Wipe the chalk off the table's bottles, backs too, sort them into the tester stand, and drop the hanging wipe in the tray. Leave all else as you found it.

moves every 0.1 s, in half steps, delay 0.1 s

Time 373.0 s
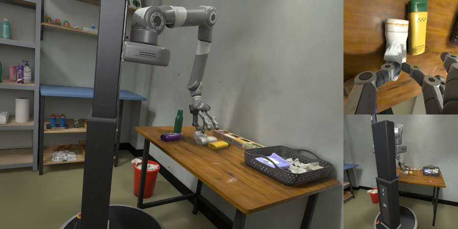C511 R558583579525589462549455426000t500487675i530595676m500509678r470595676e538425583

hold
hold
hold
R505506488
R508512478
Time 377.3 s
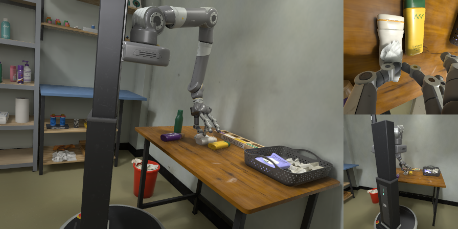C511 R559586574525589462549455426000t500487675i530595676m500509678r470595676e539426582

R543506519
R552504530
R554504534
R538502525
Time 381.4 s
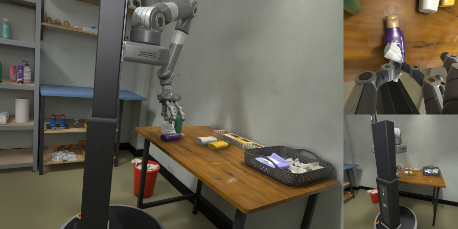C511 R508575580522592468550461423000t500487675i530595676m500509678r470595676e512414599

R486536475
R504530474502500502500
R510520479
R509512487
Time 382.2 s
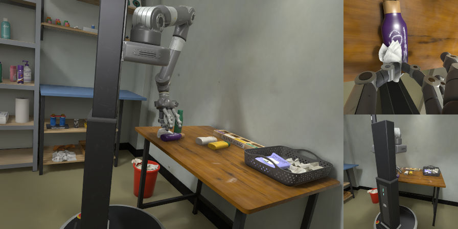C511 R504584574520593470551464422000t500487675i530595676m500509678r470595676e510423603

R512516471
R510516477
R505512490
hold
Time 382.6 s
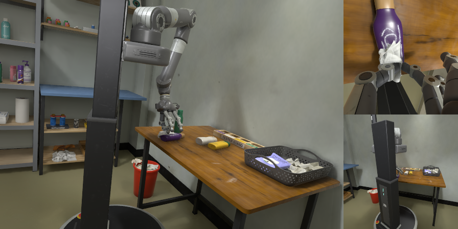C511 R506587569520593470551464422000t500487675i530595676m500509678r470595676e513426603

hold
hold
hold
R520506528
R540506553e506494494
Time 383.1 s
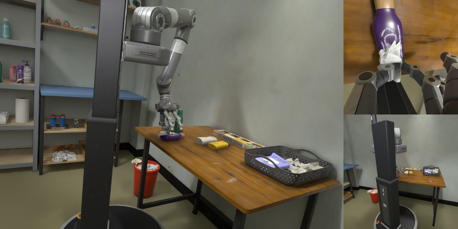C511 R506587569520593470551464422000t500487675i530595676m500509678r470595676e513427603

R557506566e525494484
R566506561
R549506544
R523506520
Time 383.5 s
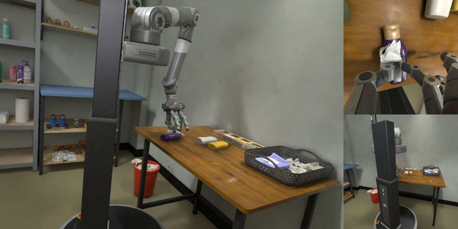C511 R517587581520593470551464422000t500487675i530595676m500509678r470595676e517425600

R487506489
R457508463
R436508445
R430508441
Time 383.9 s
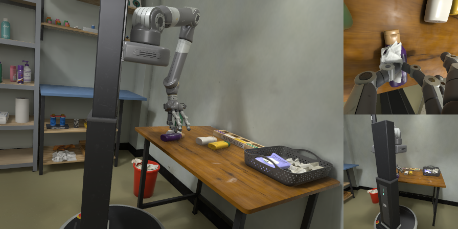C511 R516587580520593470551464422000t500487675i530595676m500510678r470595676e516425601

R449506456
R478506478
R513506509
R544506535e517498491
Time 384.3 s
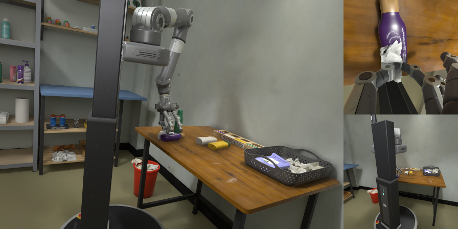C511 R506587572520593470551464422000t500487675i530595676m500509678r470595676e509426605

R564506553e536498481
R568506557e546500475
R549506542
R523506520
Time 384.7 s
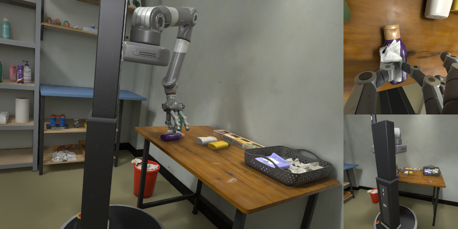C511 R517587581520593470551464422000t500487675i530595676m500509678r470595676e516425601

R487506489
R457508463
R436508445
R430508441
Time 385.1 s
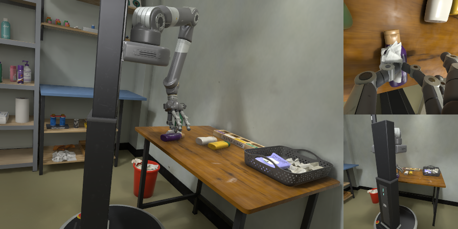C511 R516587580520593470551464422000t500487675i530595676m500510678r470595676e514425602

R449506456
R474506474
R493498483
R501492486
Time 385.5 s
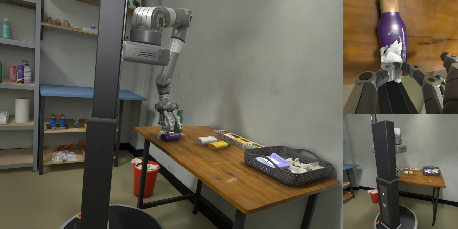C511 R506587572520593470551464422000t500487675i530595676m500509678r470595676e507426606

R509500483
R515510483
R534510506
R554506534
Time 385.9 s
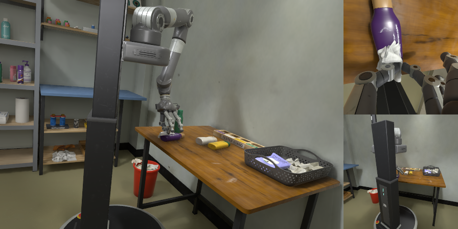C511 R507587568520593470551464422000t500487675i530595676m500509678r470595676e510427605

R566508553e517494489
R570506559
R551506544
R523506520
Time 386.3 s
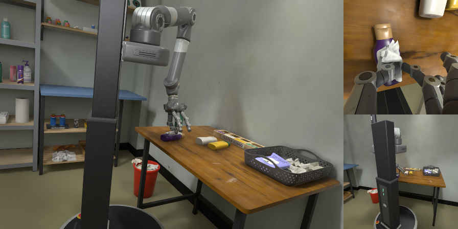C511 R520587577520593470551464422000t500487675i530595676m500510678r470595676e513424602

R487506489
R456508465
R436508447e454516531
R430508443e474522520
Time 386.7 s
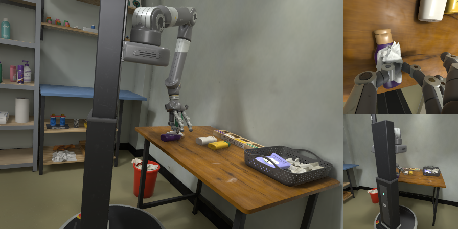C511 R520587577520593470551464422000t500487675i530595676m500510678r470595676e511424603

R449508456e493520510
R477508480e500514504
R513506511e494504504
R542506535e490496503
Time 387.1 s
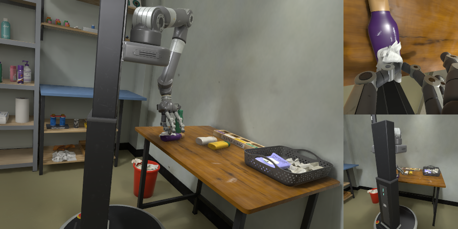C511 R509588568520593470551464422000t500487675i530595676m500510678r470595676e508427605

R564506555e500494498
R568506559e527496486
R549506542
R523506520
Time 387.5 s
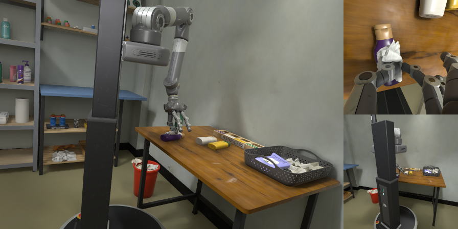C511 R520587577520593470551464422000t500487675i530595676m500510678r470595676e510424604

R487506491
R456508465
R436508447e444514532
R432508441
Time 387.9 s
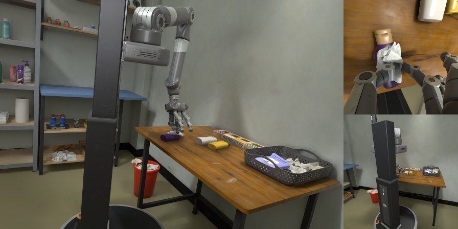C511 R518587576520593470551464422000t500487675i530595676m500510678r470595676e508424605

R451508456
R477508480
R511508511
R542506535
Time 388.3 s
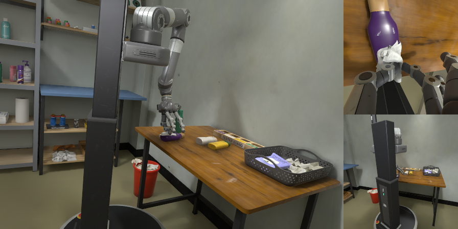C511 R509588568520593470551464422000t500487675i530595676m500510678r470595676e505426607

R562506557e504496496
R568506561e546496479
R551506542e554500476
R528506522e531504486
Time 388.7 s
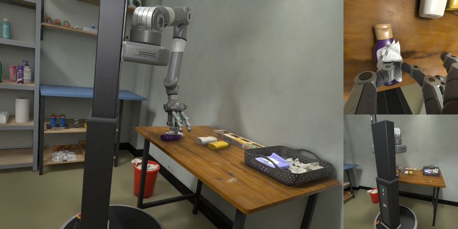C511 R520587577520593470551464422000t500487675i530595676m500510678r470595676e507424605

R511506513
hold
hold
hold
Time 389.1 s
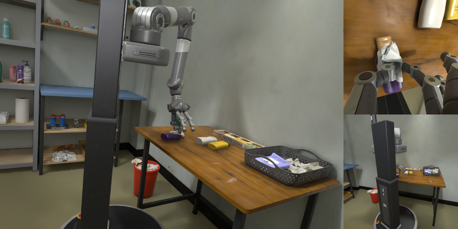C511 R523587580520593470551464422000t500487675i530595676m500510678r470595676e512424603

R500494498502502500500
R505482492504502498500
R510468479506504496500
R513458465508508497500e485458491
